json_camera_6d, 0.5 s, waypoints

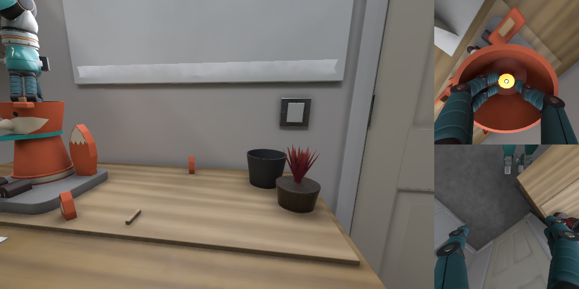R 316 -182 -15, 0 97 23, -69 -16 70, 126, tips 0 -75 146, 12 74 147, -12 74 147. L -432 -70 481, -1 98 22, -48 -20 86, 25, tips 0 22 145, 12 -20 147, -12 -20 147. Base. Head 46 13. Camera 226, 0 -97 -22
{"right": {"position": [0.316, -0.182, -0.015], "rotation": [-0.719, 0.158, -0.677, -0.695, -0.161, 0.701], "gripper": 0.126, "thumb": [0.000, -0.075, 0.146], "index": [0.012, 0.074, 0.147], "middle": [-0.012, 0.074, 0.147]}, "left": {"position": [-0.432, -0.070, 0.481], "rotation": [-0.879, 0.095, -0.467, -0.476, -0.198, 0.857], "gripper": 0.025, "thumb": [0.000, 0.022, 0.145], "index": [0.012, -0.020, 0.147], "middle": [-0.012, -0.020, 0.147]}, "base": [0.000, 0.000, 0.000], "head": [0.800, 0.226]}

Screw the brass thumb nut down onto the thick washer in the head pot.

{"right": {"position": [0.316, -0.182, -0.016], "rotation": [-0.719, 0.158, -0.677, -0.695, -0.161, 0.701], "gripper": 0.126, "thumb": [0.000, -0.075, 0.146], "index": [0.012, 0.074, 0.147], "middle": [-0.012, 0.074, 0.147]}, "left": {"position": [-0.432, -0.069, 0.481], "rotation": [0.081, 0.216, -0.973, -0.997, 0.007, -0.082], "gripper": 0.025, "thumb": [0.000, 0.022, 0.146], "index": [0.012, -0.021, 0.147], "middle": [-0.012, -0.021, 0.147]}, "base": [0.000, 0.000, 0.000], "head": [0.798, 0.226]}
